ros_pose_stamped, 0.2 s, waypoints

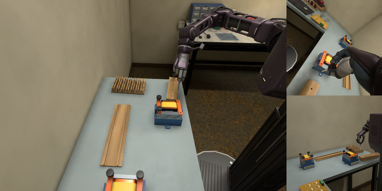R 430 -27 207, 3 0 -100, -8 100 0, 17, tips 13 25 104, 20 52 105, 5 56 105, -9 36 47, -18 35 43. Base. Camera 382 652 662, 25 -71 -66, -94 -34 1
pose: {position: {x: 0.4296, y: -0.0274, z: 0.2067}, orientation: {x: -0.043, y: 0.999, z: -0.002, w: 0.013}}
gripper: {position: 0.0169}
thumb: {thumb_x: 0.0133, thumb_y: 0.0248, thumb_z: 0.1041}
index: {index_x: 0.0198, index_y: 0.0524, index_z: 0.1046}
middle: {middle_x: 0.0055, middle_y: 0.0563, middle_z: 0.1052}
ring: {ring_x: -0.0086, ring_y: 0.0359, ring_z: 0.0470}
little: {little_x: -0.0183, little_y: 0.0350, little_z: 0.0428}
base: {forward: 0.0000, left: 0.0000, turn_left: 0.000}

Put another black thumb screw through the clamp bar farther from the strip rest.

pose: {position: {x: 0.3989, y: 0.0650, z: 0.2046}, orientation: {x: -0.159, y: 0.987, z: -0.002, w: 0.020}}
gripper: {position: 0.0018}
thumb: {thumb_x: 0.0126, thumb_y: 0.0322, thumb_z: 0.1021}
index: {index_x: 0.0196, index_y: 0.0513, index_z: 0.1044}
middle: {middle_x: 0.0049, middle_y: 0.0500, middle_z: 0.1031}
ring: {ring_x: -0.0087, ring_y: 0.0361, ring_z: 0.0469}
little: {little_x: -0.0178, little_y: 0.0340, little_z: 0.0437}
base: {forward: -0.0001, left: 0.0000, turn_left: 0.000}
